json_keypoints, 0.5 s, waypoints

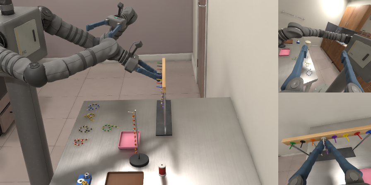R 791 -46 198, 80 22 -56, 27 -96 0, 4. L 452 103 349, -27 -96 -7, -95 25 17, 124. Camera 1223 -1487 871, -31 84 -44, 95 32 -6
{"right": {"points": [695.7, -72.7, 265.2, 788.0, -34.4, 197.7, 794.6, -57.9, 197.7]}, "left": {"points": [484.1, 217.8, 356.9, 383.2, 120.9, 361.0, 520.2, 84.2, 336.1]}}

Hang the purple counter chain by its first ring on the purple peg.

{"right": {"points": [673.5, -78.1, 270.1, 766.5, -39.1, 203.8, 773.1, -63.3, 203.5]}, "left": {"points": [484.0, 217.8, 356.9, 383.2, 120.8, 360.9, 520.2, 84.2, 336.1]}}
